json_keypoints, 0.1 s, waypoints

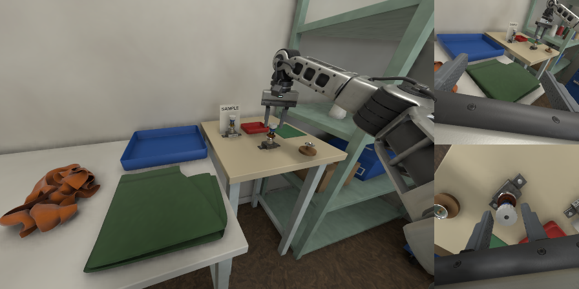R 528 -418 98, 0 0 -100, 60 80 0, 42. L 290 257 183, 64 -76 -7, -76 -65 2, 110. Base. Camera 125 -33 299, 81 -32 -49, -36 -93 0
{"right": {"points": [528.0, -417.5, 218.0, 509.0, -442.6, 98.0, 546.5, -392.7, 97.9]}, "left": {"points": [213.2, 348.6, 191.3, 240.8, 215.1, 184.4, 340.0, 299.1, 181.5]}, "base": [0.0, 0.0, 0.000]}

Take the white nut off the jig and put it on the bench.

{"right": {"points": [527.6, -418.2, 218.2, 496.6, -416.0, 98.2, 558.9, -419.2, 98.2]}, "left": {"points": [212.5, 349.4, 191.5, 240.1, 215.9, 184.6, 339.3, 299.9, 181.7]}, "base": [0.5, 0.4, 0.000]}
